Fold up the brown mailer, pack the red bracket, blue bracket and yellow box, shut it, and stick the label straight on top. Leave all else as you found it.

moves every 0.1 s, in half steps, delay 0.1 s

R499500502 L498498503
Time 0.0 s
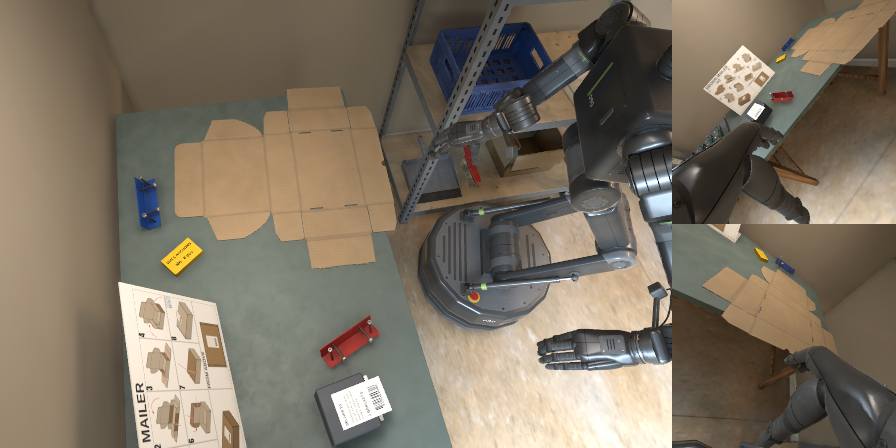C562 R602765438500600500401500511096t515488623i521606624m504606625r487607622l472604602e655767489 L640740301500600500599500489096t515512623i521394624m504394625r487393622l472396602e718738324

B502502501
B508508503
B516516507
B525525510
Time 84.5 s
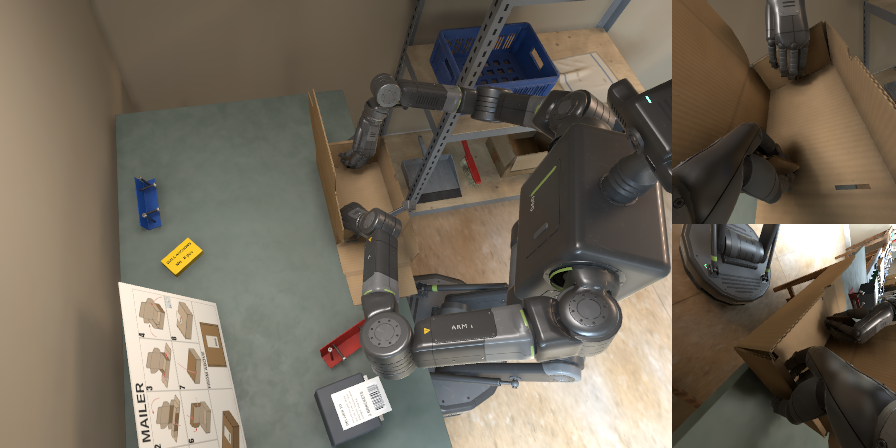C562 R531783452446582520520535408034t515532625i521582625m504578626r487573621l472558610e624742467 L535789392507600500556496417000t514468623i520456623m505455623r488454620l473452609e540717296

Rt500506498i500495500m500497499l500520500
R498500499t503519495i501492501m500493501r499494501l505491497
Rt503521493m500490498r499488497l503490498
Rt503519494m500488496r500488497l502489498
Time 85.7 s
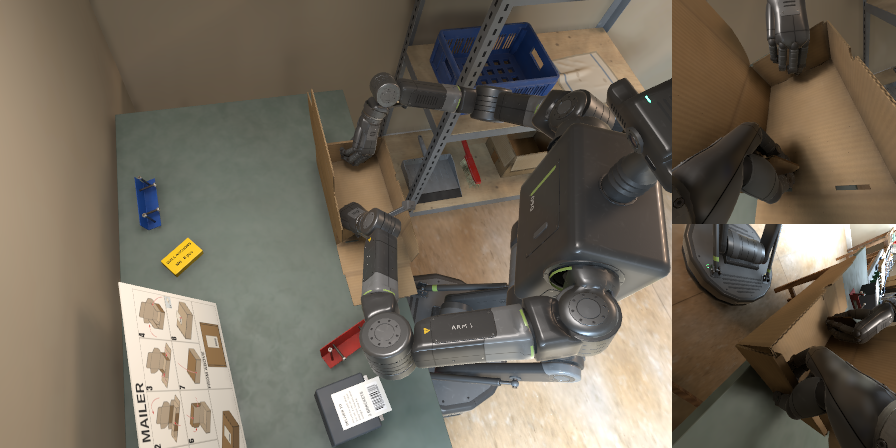C562 R531783452446582520521535409012t517539624i522573626m505560620r487553615l477546605e624742468 L535789392507600500556496417000t514468623i520456623m505455623r488454620l473452609e540717296

hold
hold
R498502499488502499500
R499502502478502496500
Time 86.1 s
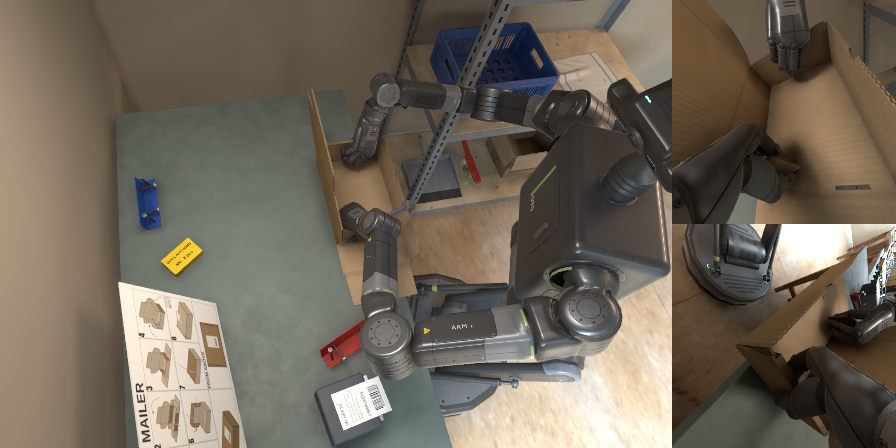C562 R531783452446582520520536409012t517539624i522572626m505559620r487553615l477546605e623742468 L535789392507600500556496417000t514468623i520456623m505455623r488454620l473452609e540717296

R498502503472502494500
R498502506472502494500m500495497
R497504508472502494500m500495497
R496504509470504493500m500494497l503492496
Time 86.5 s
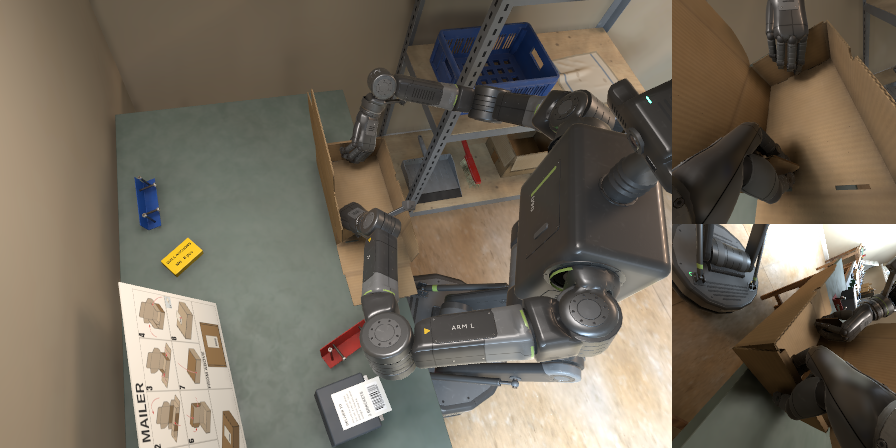C562 R531783452449586506522520404011t516538624i522572626m505557619r487553615l477549606e622742467 L535789392507600500556496417000t514468623i520456623m505455623r488454620l473452609e540717296

R496506509470504493500m500494497
R495506511472504494500
R495508511481504496500m500495497l502488494
hold
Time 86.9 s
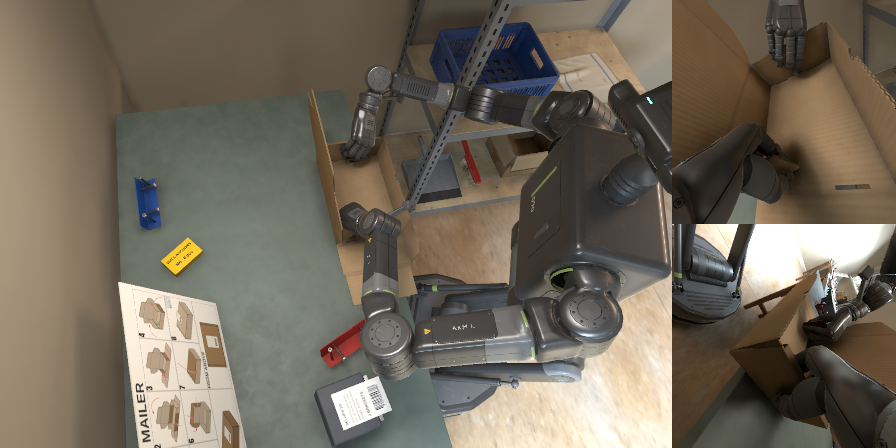C562 R531783452452587491523503403012t516537624i522572626m505556619r487555616l477553608e619742466 L535788392507600500556496417000t514468623i520456623m505455623r488454620l473452609e540717296

R496508509494506498500
hold
Rm500494496
R493506510501508498500t502510497m500497498r501497498l502494497
R494506508514508501500t500501500m500500501r500499500l500499500
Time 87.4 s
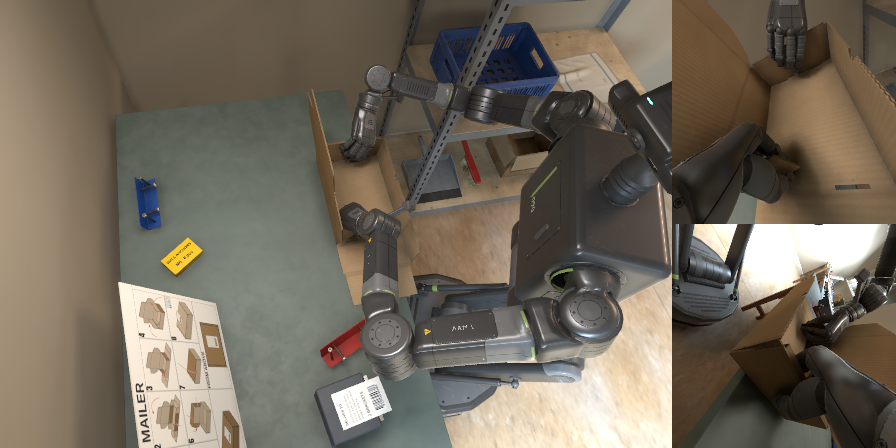C562 R532783452452587490524502403013t515536625i522572626m505555618r487554616l475551608e619742466 L535788392507600500556496417000t514468623i520456623m505455623r488454620l473452609e540717296

R496504505526506505500t500499500i500501500m500501500r500501500l499501500
R496504502531504505500t500497500i500502500m500501500r500501500l499501500
R496502499534504505500t500497500i500503500m500501500r500502500l499502500
R498502496534504505500t500496500i500504500m500502500r500502500l499501500
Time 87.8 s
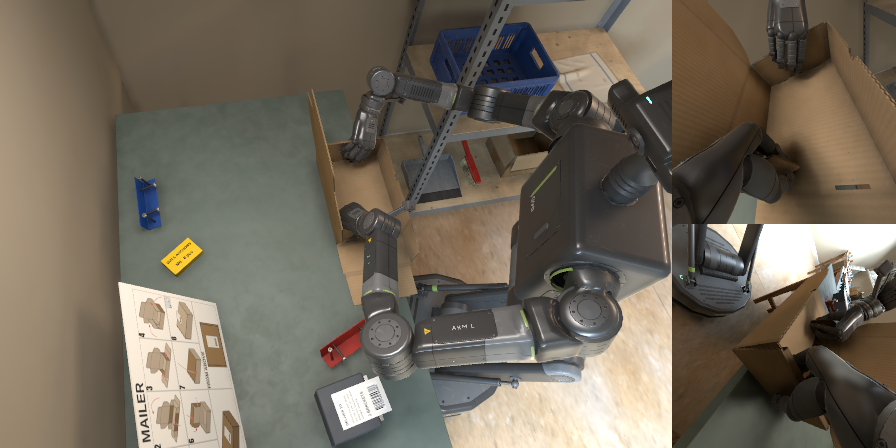C562 R531783452449586504522518404016t515535625i522573627m505558619r486556616l475553608e622742467 L535788392507600500556496417000t514468623i520456623m505455623r488454620l473452609e540717296

R498498496528502506500t500492500i500501499m500507503r500508503l499505500
Ri499497499m499511504r500508504l499510501
R497498498i499494499m499510505r501508504l498515501
R498500496500500500500i499494500m499505503
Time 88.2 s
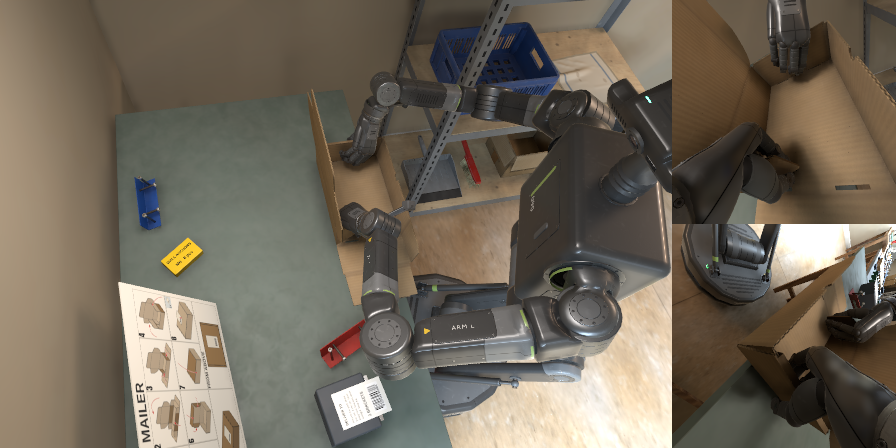C562 R531783453447582520520535408026t515529625i522576626m505563621r486561618l475557608e624742468 L535789392507600500556496417000t514468623i520456623m505455623r488454620l473452609e540717296

Ri500495500m500500502r501503501
Rt500505500i500498500m500499501r500499501l499497500
R496500499t500506500i500494500m500496500r500496501
R494498498502500501500m500495500l500495500
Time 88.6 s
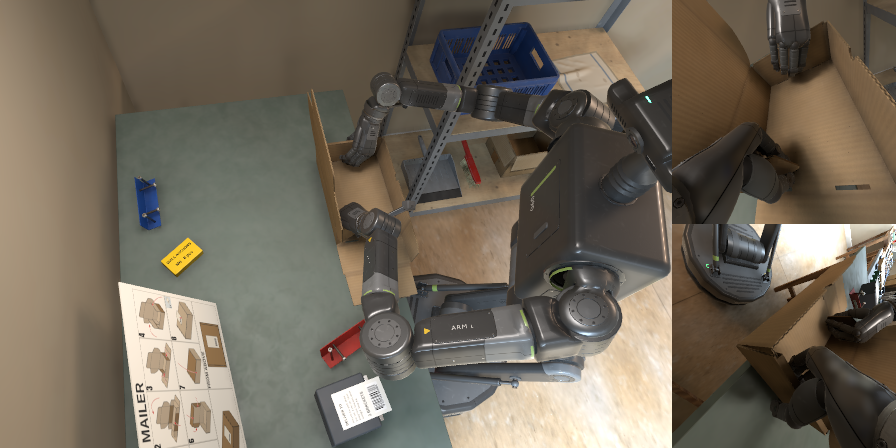C562 R531783452446582520520535409027t515527625i521569626m504570625r487567621l473569609e624742468 L535789392507600500556496417000t514468623i520456623m505455623r488454620l473452609e540717296

Rt500505500i500494500m500495500r500494500l500495500
R495498496t500504500i500499500m500495500r500494500l500495500
Rt500504500m500495500r500494500l500495500
R496500499498500499500t500505500m500495500r500494500l500495500
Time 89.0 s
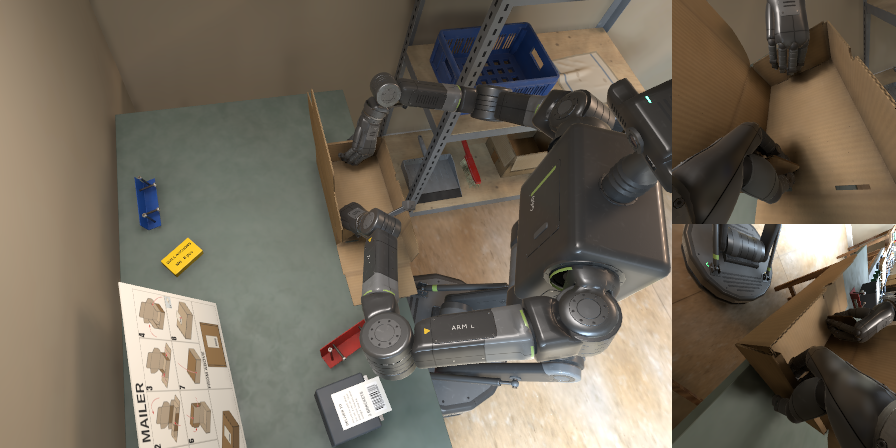C562 R531783452446581520520536409015t515534625i521564626m504564625r487560622l472562609e624742468 L535788392507600500556496417000t514468623i520456623m505455623r488454620l473452609e540717296

R497500500492500497500m500495500r500494500l500495500
R498500503485500497500t500501500i500497500m500499500r500496499
R496502505481500496500t501510496i500492498m500497498r500500499l500501500
R496502505478500496500t502521491i500487496m500495497
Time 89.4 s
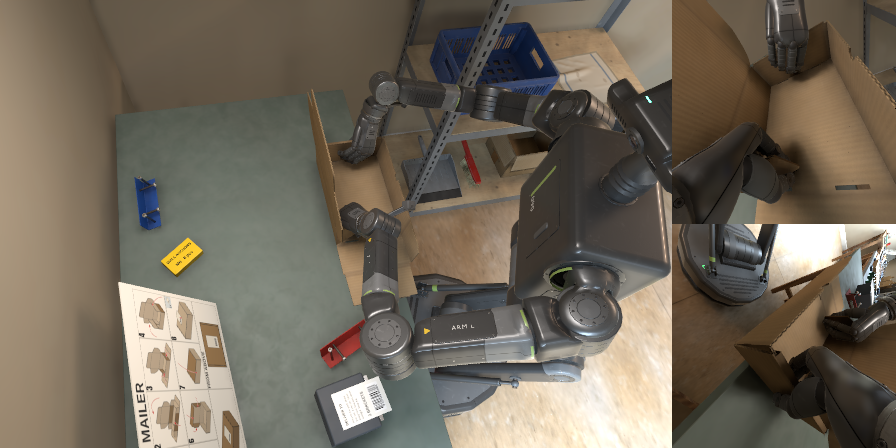C562 R531783452447583516520531407010t515537625i521564626m504560626r487555623l472556609e623742468 L535788392507600500556496417000t514468623i520456623m505455623r488454620l473452609e540717296

R496502505478500496500t503527487i499485494m500492496
R498502506479500495500t503524488r501495498
R496502505479500495500t503524489i499485495m501491497r501493497l500499500
R496502505479502495500
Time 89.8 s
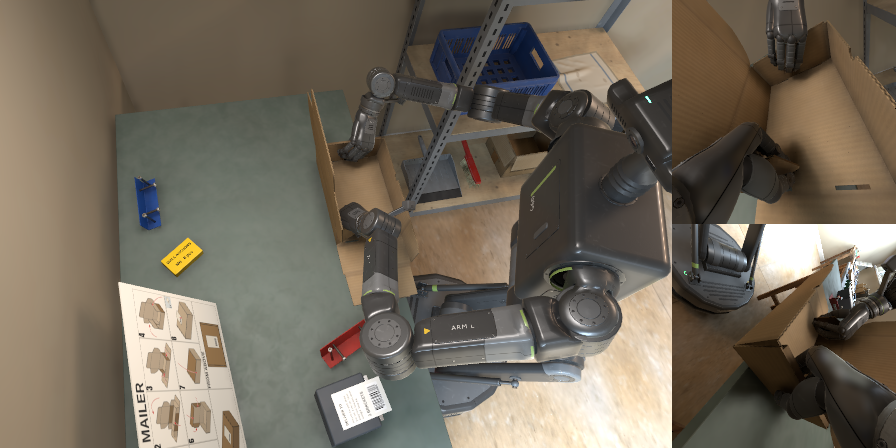C562 R530783453449586504522517404004t515541623i521561625m503560625r487558622l472558609e621742467 L535789392507600500556496417000t514468623i520456623m505455623r488454620l473452609e540717296

R496502505479502495500m501491496r501492497
R497502508481502496500
R495502506488502496500i499487495l501498500
R496502505494502498500
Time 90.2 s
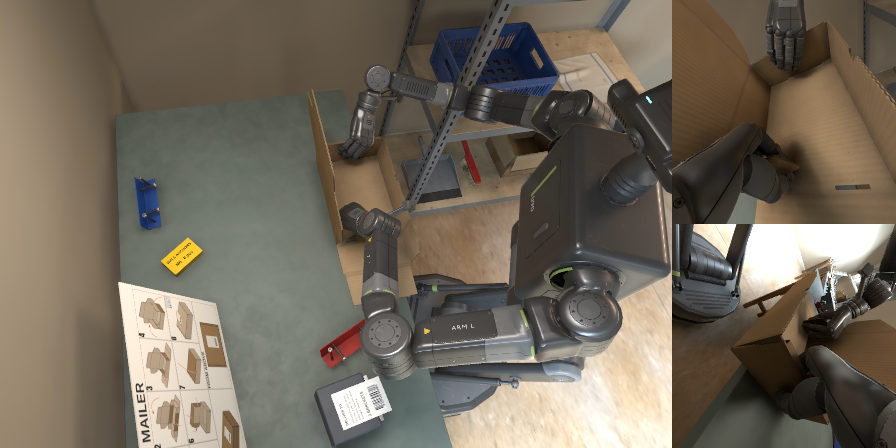C562 R531783453452587493522504403004t515541623i521560625m504560625r487559622l472558609e619742466 L535788392507600500556496417000t514468623i520456623m505455623r488454620l473452609e540717296

Rr502490496l501496499
hold
hold
R498512503499502502500t504518493i500490496m500493497r501493497
R499522502499502504500t504514495i500492497m500494498r500494497
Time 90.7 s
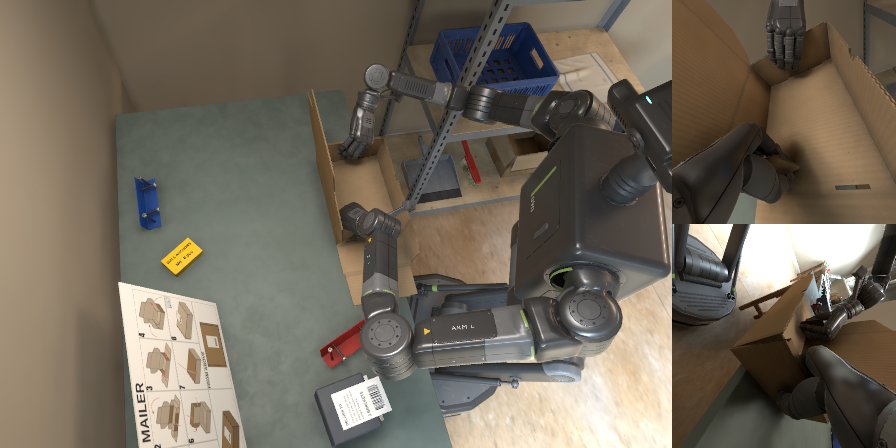C562 R530784453452587489523500403004t514541623i520560625m504560625r487559623l472559610e618742466 L535788392507600500556496417000t514468623i520456623m505455623r488454620l473452609e540717296

R500530500500504507500t503511497i500494498m500495498
R500538500498504506500t503509497i500495498l501497499
R500544500498502506500t502510497m500497499r501497499l501498499
R500544500499502504500t502510496i500497499r501498500
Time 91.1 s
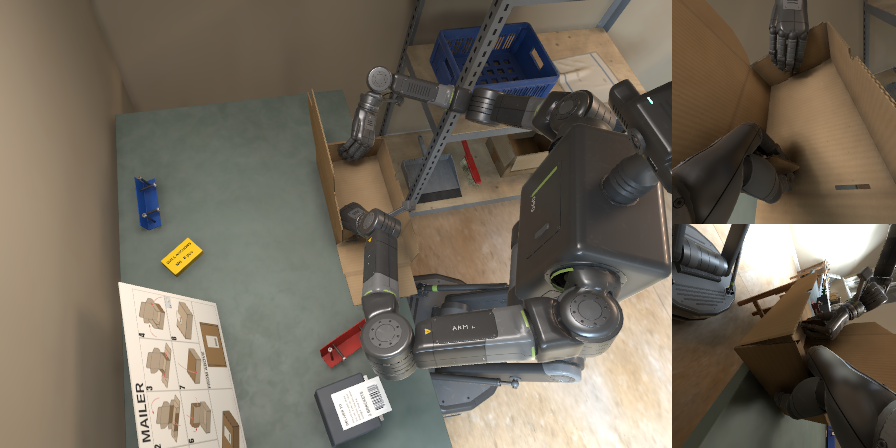C562 R531785452447584489522501402005t514539624i521559625m504559625r487559622l471558609e621743465 L535788392507600500556496417000t514468623i520456623m505455623r488454620l473452609e540717296

R500540500t502509497l501499500
hold
Rt503508497
Rt503508498
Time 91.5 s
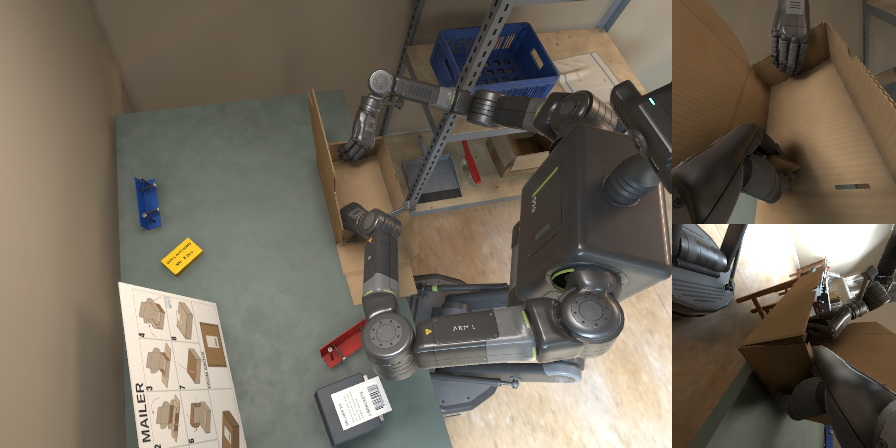C562 R530787452446583489521501402005t513539624i521559624m504559625r487559622l471559609e621744465 L535788392507600500556496417000t514468623i520456623m505455623r488454621l473452609e540717296

Ri500498500
R500532500t501504499i500499500m500499500r500499500 L498524489t502487496i500507497m500503499
R500526500t500500499i500500499m500499500r500501500l500501500 L499520492t500501500i500499500m500501500r500501500
R498518499t500499500i500501500m500501500 L499514492m500499500r500499500l500499500
R498510499t500499500i500502500m500502500r500502500l500502500 L498508493t500501500i499497501m500498500r500498500l500498500
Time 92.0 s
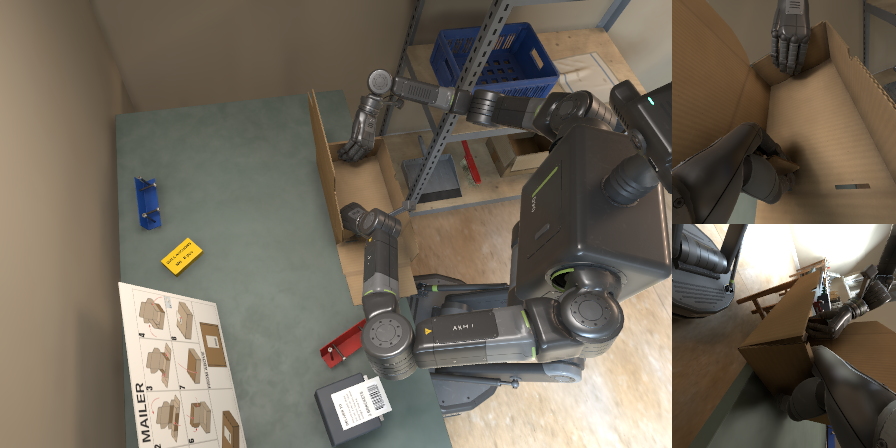C562 R531787452447584489521501402007t513538624i521559625m503559625r487559622l471559610e621744465 L535789392507600500556496417000t514469623i521456624m505455623r488454621l473452609e540717296

R497504498t500498500i500502500m500503500r500502500l500503500 L499502494t500501500i500497501m500497500r500497500
R497498498t501497500i500503500m500503500r500503500l500503500 L497496498t500502500i500494502m500497501r500496500l500497500
R500478497500498497500t501490501i500509501m500508500r500508499l500510500 L503478500t501508500i500484501m500489501r500487501l499486500
R504448498503500482500t502485501i500514501m500512500r501508499l500511500 L515450503501498498500t502514501i500478501m500475502r500484501l500470500
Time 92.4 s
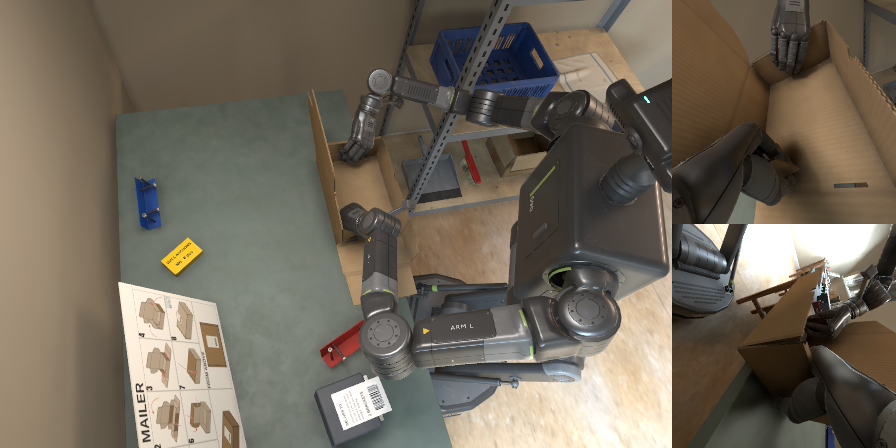C562 R530786452447584489521500402014t513535624i521563625m503563625r487563622l471563610e621744465 L535788392509600499557494418005t513472623i520453624m505452623r488449621l473449609e540717296

R507420498507500470500t501487500i500510500r500509500l500510500 L530426502503498502500t502520500i501475500m499475501r500482501l500476499e489468495
R510410497510500463500t501492500i500504500r500507500l501508499 L540420492504496508500t502524499i501479500m499479501r500483500l500484499e491470488
R509418487510500460500 L545422483506494512500t501517499i501480500m499485500r500482500l500486499e495476484
R508432469510502460500l501502500 L547428477505492514500t500513500i500481500m499483500r500479500l500485499e496482485
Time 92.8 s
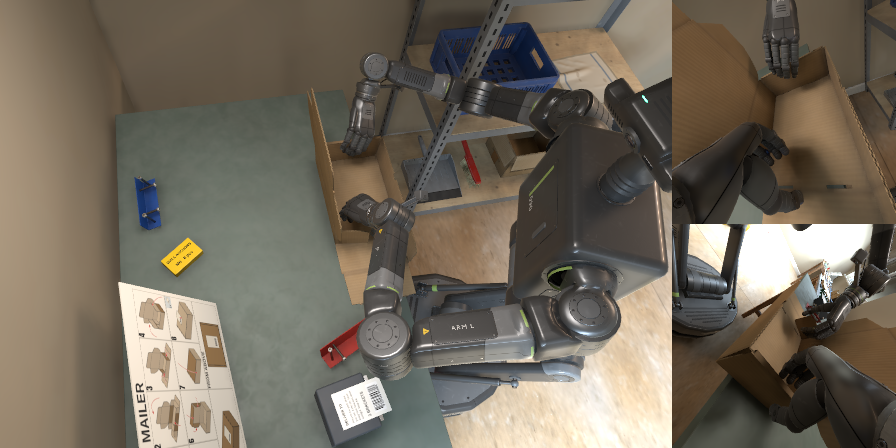C562 R532773453464593493521501402039t514520624i521574625m503574625r487574622l472576609e616738468 L541775392506600501558497419059t516497624i521424625m505423625r488426622l473420609e538712295

R507454440508506462500 L551436478505488514500t502511500i500481500m500482500r500482501l500485497
R505474409510510463500e455488484 L562454476503482510500t500508500i500489500m500486500r500484500l500491496
R505506402509510467500e461498479 L571474478499476504500t499503500i500493500m500492500l499495498
R504540414509508474500 L575488478499472502500t498498501l499496498
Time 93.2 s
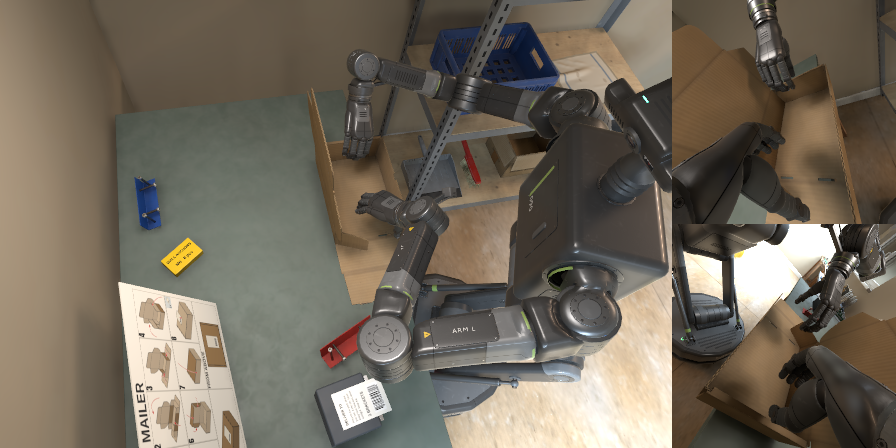C562 R534765440489599500517502402040t514519624i521574625m503574625r487575622l472577609e606734467 L551764388498600504566505425092t516510624i521403625m504402625r488403622l473404607e538710293

R503574445505506484500m501500500 L574498480498472499500t499496501
R502598474 L577502480498470499500e514538555
R503586492 L560502482498476499500
R503548500 L532500491
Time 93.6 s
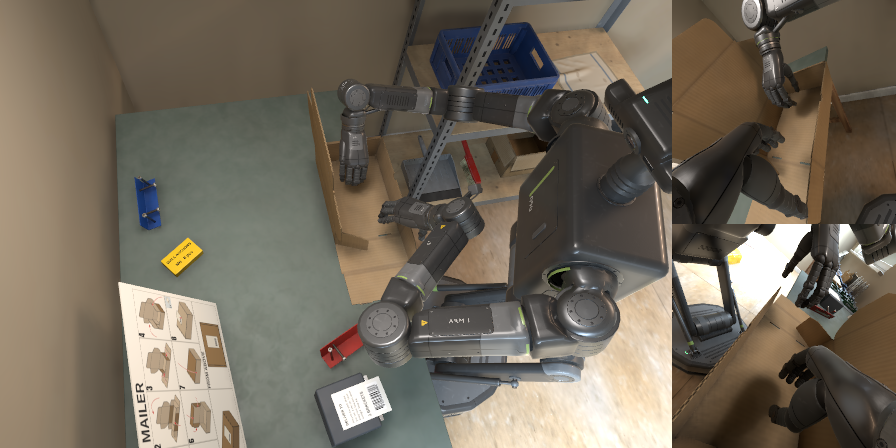C562 R535780431500600504514504401040t514519624i521574625m504574625r487575622l472577609e603737462 L565764384497600503579504439091t515506625i521400625m504401625r488401622l473403606e539717301

R501512498
hold
hold
L501498498
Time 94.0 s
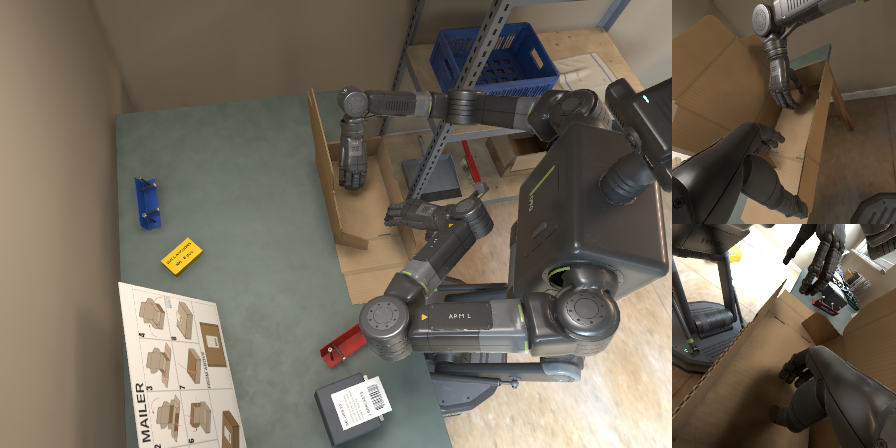C562 R535784431499600503514503401040t514519624i521574625m504574625r487575622l472577609e603739460 L567764384497600503581504442091t515506625i521400626m504401625r488401622l473403606e540719305

hold
R503496500
R504496501
hold
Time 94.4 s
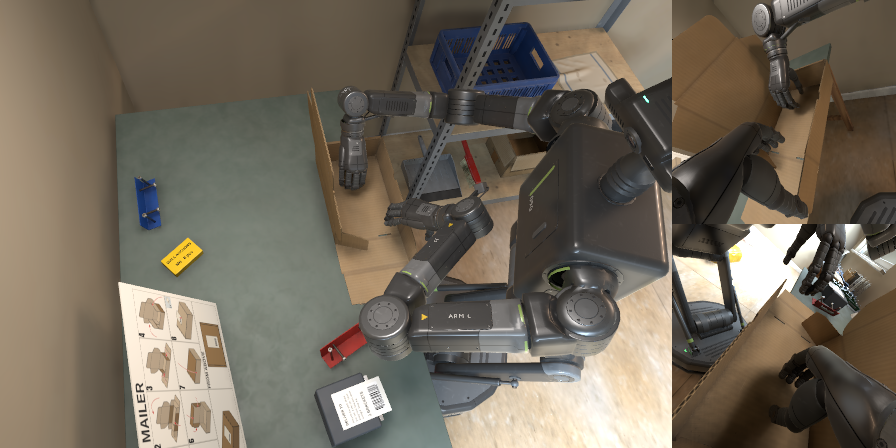C562 R535784431499600503514503401040t514519624i521574625m504574625r487575622l472577609e604739460 L567764384497600503581504442091t515506625i521400626m504401625r488401622l473403606e540719305

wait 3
R500496497
L500500497 B499499501
L498500496 B498498503
R500498497500502500500 L496500495 B497497504
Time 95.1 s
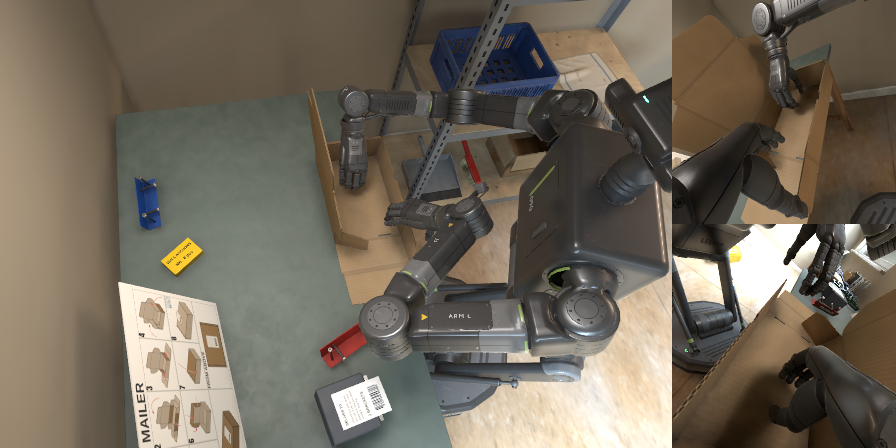C562 R535783432499600503514503401040t514519624i521574625m504574625r487575622l472577609e604739461 L567764384497600503581504442091t515506625i521400626m504401625r488401622l473403606e540719305

R498498499 L496498495500502500500 B497496504
R497498498 L494498495 B496495504
R494498498500502500500 L491498496500502500500 B495495505
R494498498 L491498496500502500500 B495494506
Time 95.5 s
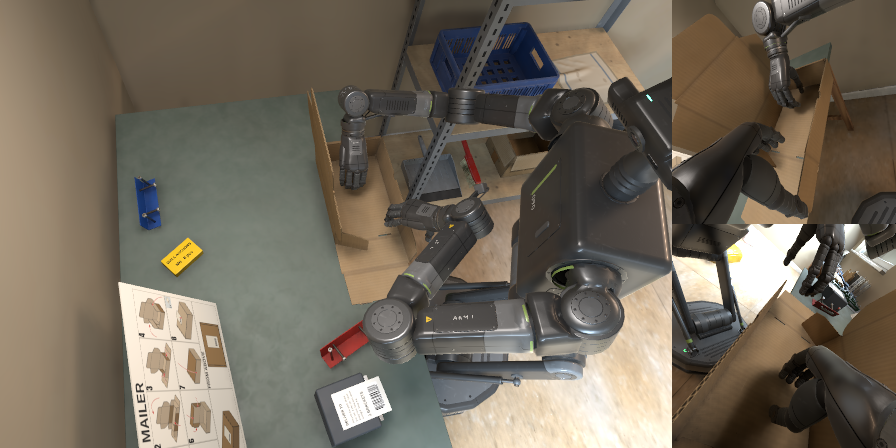C562 R535783431499600503515503401040t514519624i521574625m504574625r487575622l472577609e604739461 L567764383497600503581504442091t515506625i521400626m504401625r488401622l473403606e542718303

R494498498500504500500 L489498495500504500500 B495493507
R494498498 L488498493 B494493508
R494498498500504500500 L486498495500504500500 B493493509
R492496497502504501500 L488498493500504500500 B492492509
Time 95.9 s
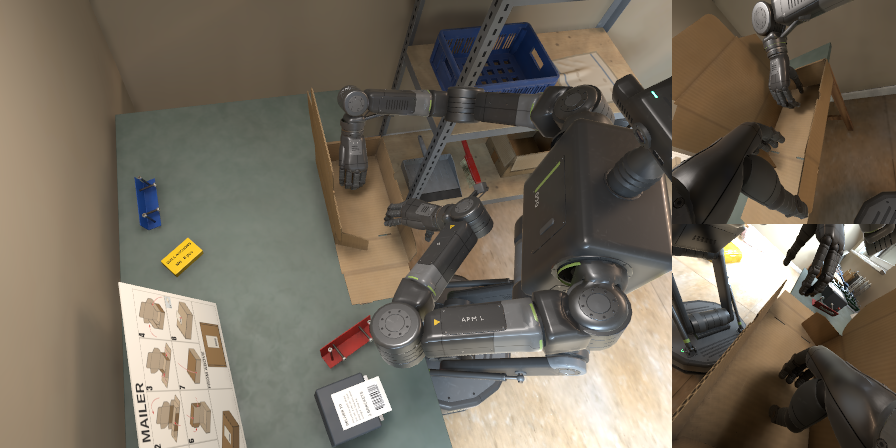C562 R535783432499600503515503401040t514519624i521574625m504574625r487575622l472577609e603738462 L567764384498600502581503442091t515506625i521400626m504401625r488401622l473403606e546717301

R492496497502504501500 L486498492500504500500 B492491509
R491498498500504500500 L483498493500504500500 B492490510
R491498498500504500500 L484498495500504500500 B492489511
R488498499500506500500 L480498493500504500500 B491489512
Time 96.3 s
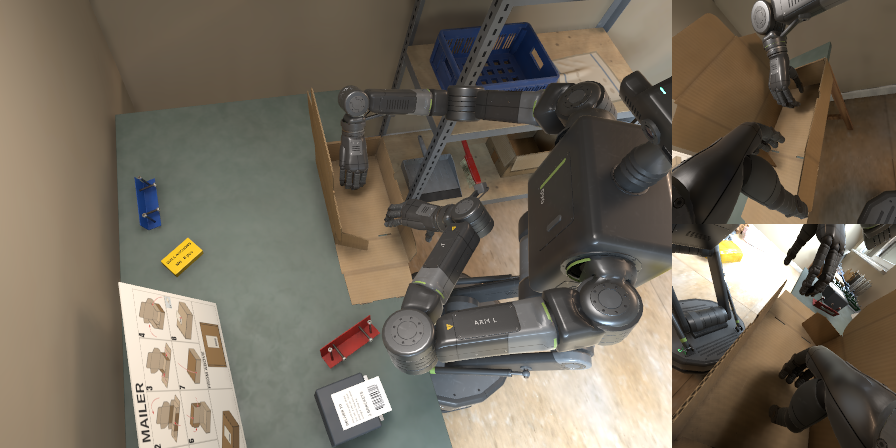C562 R535783431499600504515504401040t514519624i521574625m504574625r487575622l472577609e604738463 L567764383498600502581503442091t515506625i521400626m504401625r488401622l473403606e551716298

R488498499 L480498493500506500500 B490489512
R490498497500506500500 L482498491500506500500 B490489512
R489496495500506500500 L480498490500506500500 B490488513
R490498497500506500500 L479498492502506501500e500484480 B489487514
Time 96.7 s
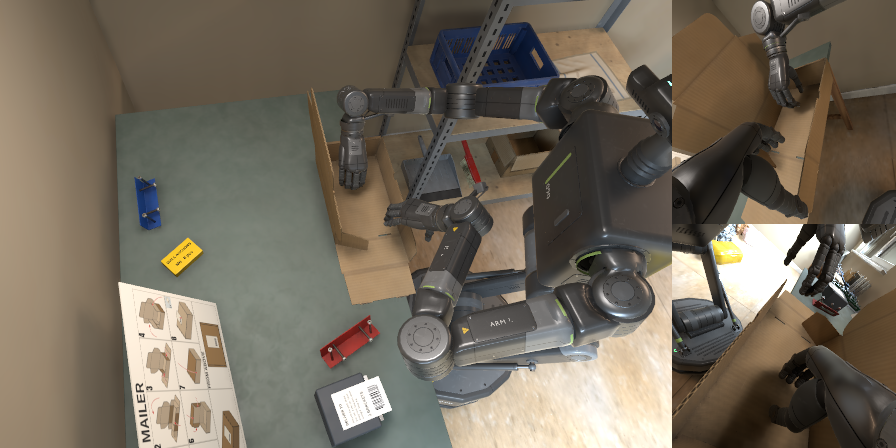C562 R535783432499600503515503401040t514519624i521574625m504574625r487575622l472577609e603738465 L567764384498600502581503442091t515506625i521400626m504401625r488401622l473403606e558714294

R488498499500506500500 L478498493 B489487514
R487498501502506501500 L479498492500506500500 B489487514
R487496498502506501500 L479498492500506500500 B489487514
R485498497500506500500 L475498489500506500500 B488486514
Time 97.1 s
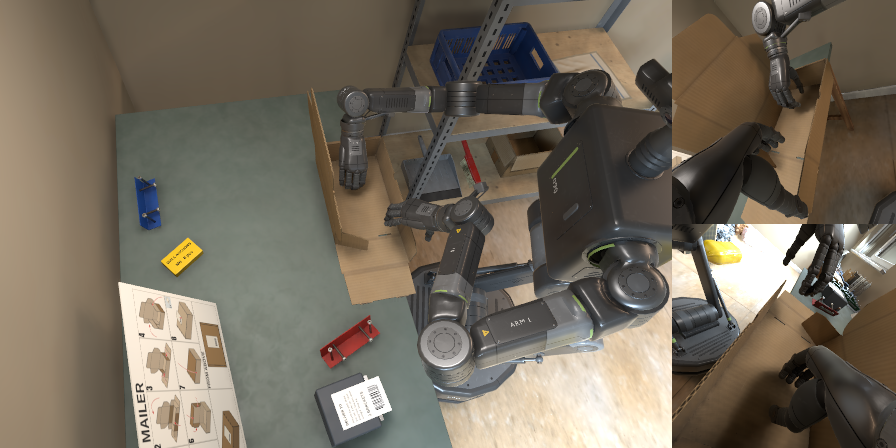C562 R535783431500600503514503401040t514519624i521574625m504574625r487575622l472577609e603737467 L567764384498600502581503442091t515506625i521400626m504401625r488401622l473403606e566711292

R487498498500506500500 L476498492500506500500 B488486514
R487498501500506500500 L476498492500506500500 B488486515
R486498499500506500500 L476498492500506500500 B488486515
R485498497500506500500 L475498489502506501500 B488486515
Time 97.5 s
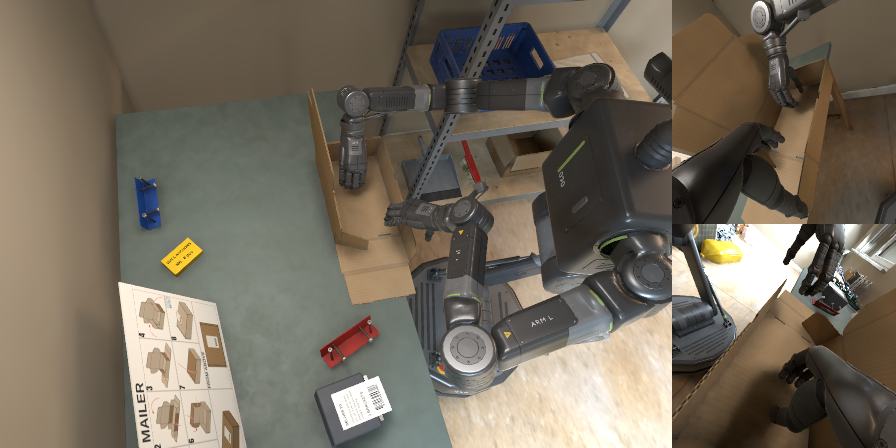C562 R535783432500600504514504401040t514519624i521574625m504574625r487575622l472577609e603737468 L567764384498600502581503442091t515506625i521400626m504401625r488401622l473403606e575709290

R487496498500506500500 L477498491502506501500 B488486515
R487496498502506501500 L475500489500506500500 B488486515
R487496498502506501500 L476498492500506500500 B488486515
R488498499499506502500 L476498492500506500500 B488486515
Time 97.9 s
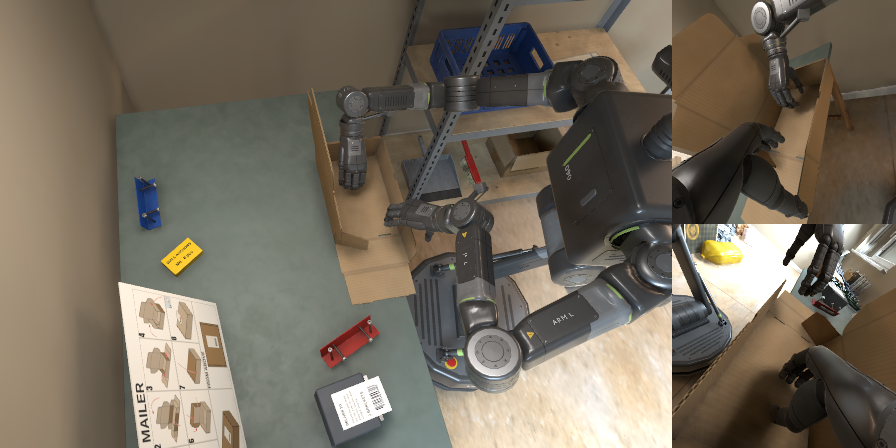C562 R535783431500600504515504401040t514519624i521574625m504574625r487575622l472577609e602736470 L567764383498600502581503442091t515506625i521400626m504401625r488401622l473403606e585708289

R487498498499506502500 L476498492500506500500e500484490 B488486515
R486498499500506500500 L479498492500506500500e500484493 B488487514
R486498499500506500500 L479498492500506500500e500486493 B489487514
R488498499500506500500 L479498492502506501500 B489487514
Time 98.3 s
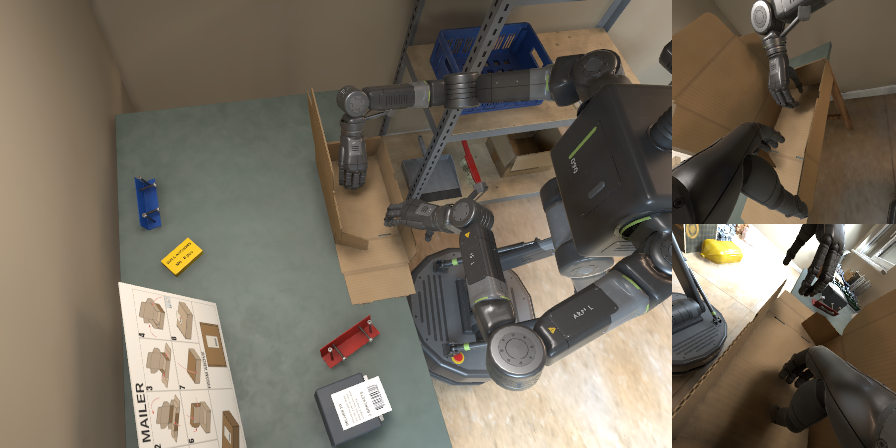C562 R535783431499600503515504401040t514519624i521574625m504574625r487575622l472577609e602735471 L567764384498600502581503442091t515506625i521400626m504401625r488401622l473403606e594705290

R490498497500506500500 L477498491500506500500 B489487514
R488496499500506500500 L478498493500506500500 B489487513
R490496500 L482496494 B490488512
R488498499502504501500 L482498494500504500500 B491489512
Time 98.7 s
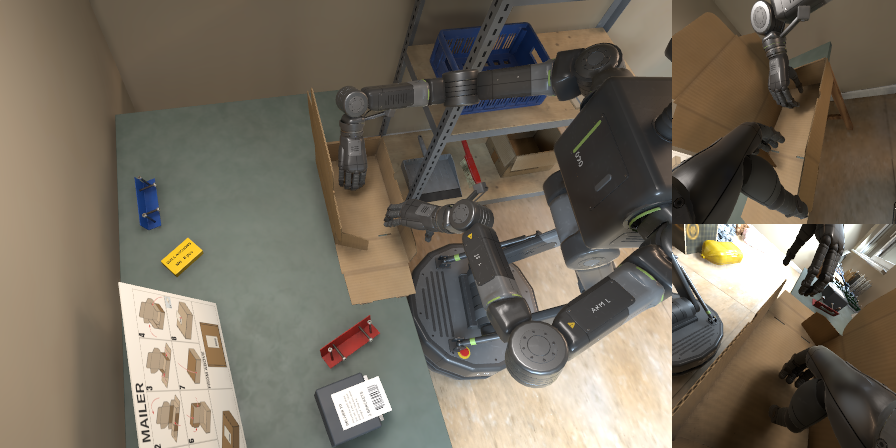C562 R535783431500600503515503401040t514519624i521574625m504574625r487575622l472577609e601734473 L567764384498600502581503442091t515506625i521400626m504401625r488401622l473403606e603703291

R488498496502504501500 L480498493500504500500 B491489512
R490498497500506500500 L482498491502506501500 B491490511
R493498500500506500500 L485498494 B491490510
R494496501 L486498495500504500500 B492491510
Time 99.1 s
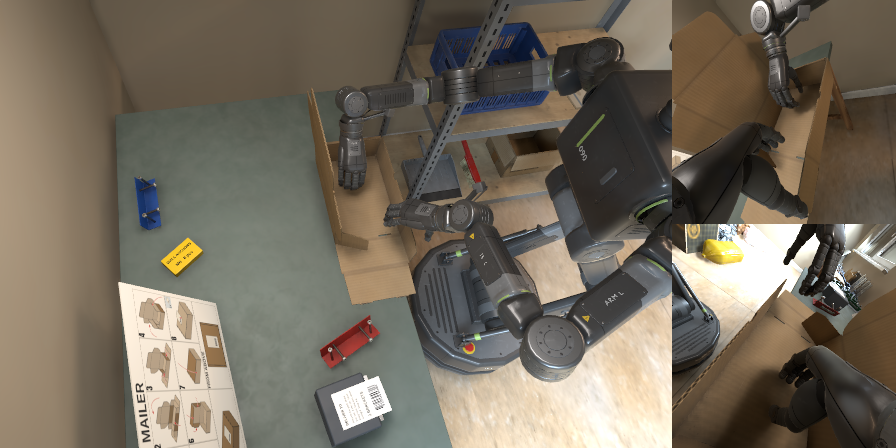C562 R534783431500600504515504401040t514519624i521574625m504574625r487575622l472577609e601733474 L567764384498600502581503442091t515506625i521400626m504401625r488401622l473403606e610702293

R494496498500504500500 L486498495500504500500 B493491510
R491498498 L486498495 B493492509
R491498498499504502500 L489500495500502500500 B494493508
R496498499 L491498496500504500500 B494493507
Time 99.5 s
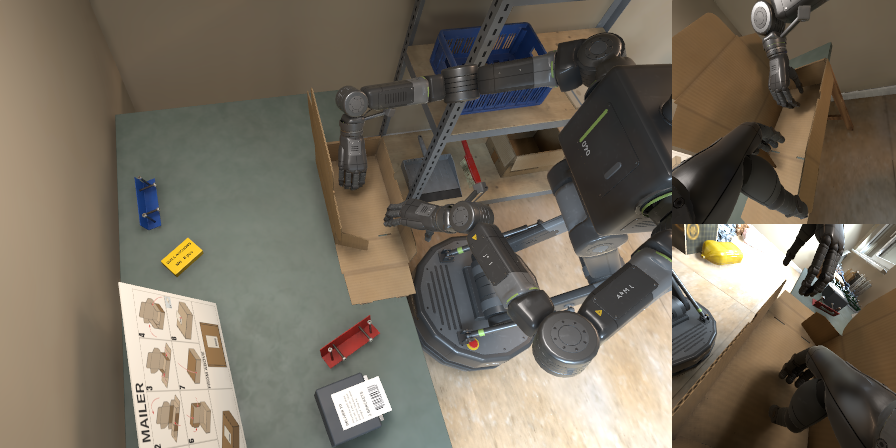C562 R535783431500600504515504401040t514519624i521574625m504574625r487575622l472577609e601732474 L567764383498600502582503442091t515506625i521400626m504401625r488401622l473403606e615701295

R498498499502502501500 L491498496 B495494506
R497498500500502500500 L492498497 B495495505
R496496499500502500500 L494498498 B496496505
R497498498500502500500 L495498496500502500500 B496496504
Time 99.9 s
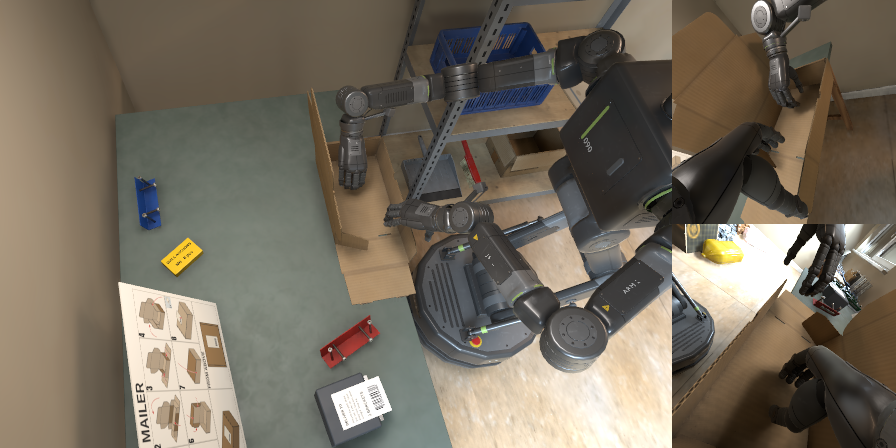C562 R535783431499600504515504401040t514519624i521574625m504574625r487575622l472577609e601732475 L567764384498600502582503442091t515506625i521400626m504401625r488401622l473403606e619701297

R500498497 L495496496 B497497504
R500498500500502500500 L497498498 B498497503
hold
hold
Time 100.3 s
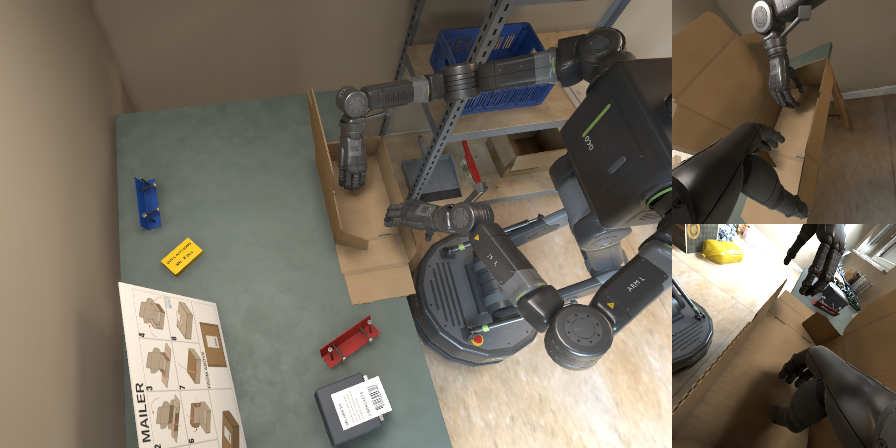C562 R535783431500600504515504401040t514519624i521574625m504574625r487575622l472577609e601731475 L567764383498600502582503442091t515506625i521400626m504401625r488401622l473403606e621700298

hold
L501498498
hold
R503498500
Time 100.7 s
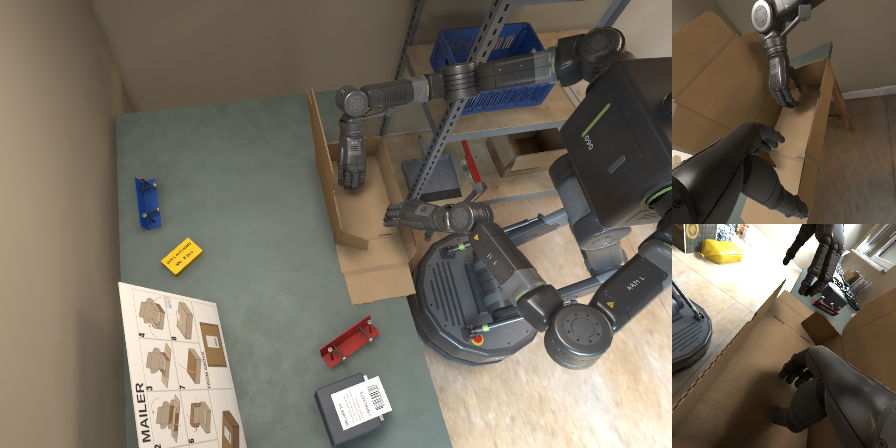C562 R534783431500600504515504401040t514519624i521574625m504574625r487575622l472577609e600731476 L567764383498600502582503442091t515506625i521400626m504401625r488401622l473403606e621700298

hold
hold
hold
R503508502
R503518502
